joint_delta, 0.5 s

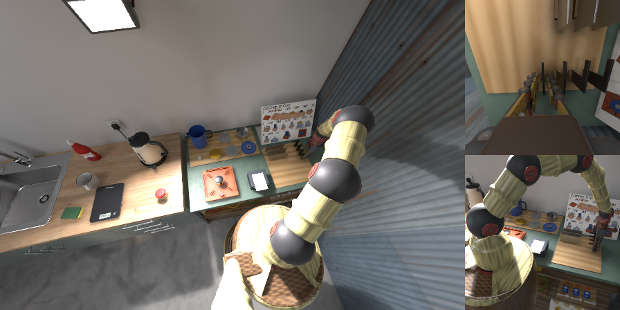R joints 38 45 32 69 0 33 -135, 548 -405 913, 0 0 -100, 99 11 0, 20. Torso joints 421. Base. Camera 46 178 1896, 50 -5 -87, -11 -99 0

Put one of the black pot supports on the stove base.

R500501499499500501500480
